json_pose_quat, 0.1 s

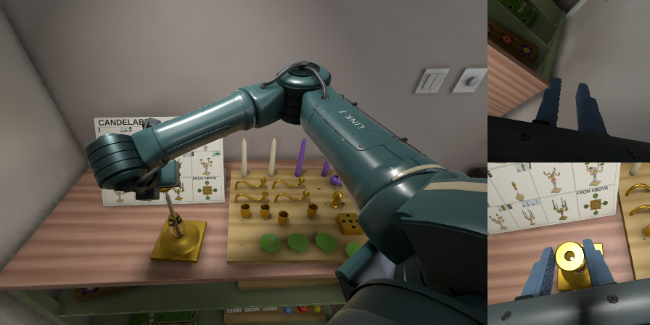R 504 -112 232, 56 -31 -77, -49 -87 0, 36. L 377 358 235, 35 1 -94, -3 100 0, 20. Base. Head -35 37. Camera 100 -50 567, 65 -46 -61, -58 -81 0
{"right": {"position": [0.504, -0.112, 0.232], "rotation": [0.086, 0.909, -0.236, 0.331], "gripper": 0.036}, "left": {"position": [0.377, 0.358, 0.235], "rotation": [0.178, -0.015, 0.984, 0.005], "gripper": 0.020}, "base": [0.000, 0.000, 0.000], "head": [-0.619, 0.651]}

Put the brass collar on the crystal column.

{"right": {"position": [0.504, -0.112, 0.228], "gripper": 0.001}}
